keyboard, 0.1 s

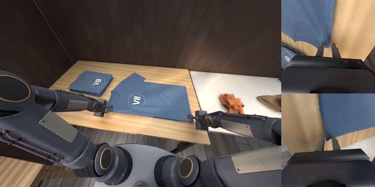R 367 620 272, 5 93 38, 13 -38 92, 25. L -258 622 360, 5 92 38, -13 38 -92, 24. Base. Head 8 50. Camera 656, 0 77 64, 100 0 0

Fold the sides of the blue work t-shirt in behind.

R> a1 r7 s3 k1 L> r7 s3 k1
